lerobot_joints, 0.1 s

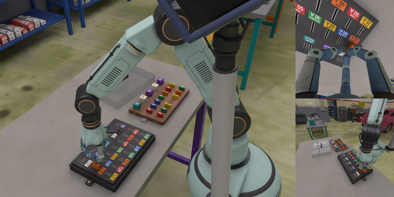R joints -34 19 114 -4 42 -53, 348 245 91, -3 1 -100, 0 100 1, 11, tips 0 -15 144, 8 9 144, -8 9 143. Torso joints 289. Base. Camera -170 766 904, 40 -68 -62, -86 -51 0
{"j1.pos": -33.9, "j2.pos": 19.3, "j3.pos": 114.0, "j4.pos": -4.0, "j5.pos": 42.2, "j6.pos": -53.3, "grip.pos": 7, "thumb_x.pos": 0.0, "thumb_y.pos": -15.2, "thumb_z.pos": 143.9, "index_x.pos": 8.2, "index_y.pos": 9.3, "index_z.pos": 143.6, "middle_x.pos": -8.1, "middle_y.pos": 9.4, "middle_z.pos": 143.0, "t1.pos": 288.8, "forward.pos": 0.0, "left.pos": 0.0, "turn_left.pos": 0.0}

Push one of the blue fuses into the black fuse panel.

{"j1.pos": -28.2, "j2.pos": 15.4, "j3.pos": 118.6, "j4.pos": -3.5, "j5.pos": 41.3, "j6.pos": -59.3, "grip.pos": 14, "thumb_x.pos": 0.0, "thumb_y.pos": -18.8, "thumb_z.pos": 146.0, "index_x.pos": 15.5, "index_y.pos": 10.3, "index_z.pos": 145.7, "middle_x.pos": -15.3, "middle_y.pos": 9.9, "middle_z.pos": 146.1, "t1.pos": 288.7, "forward.pos": -0.2, "left.pos": 0.0, "turn_left.pos": 0.0}
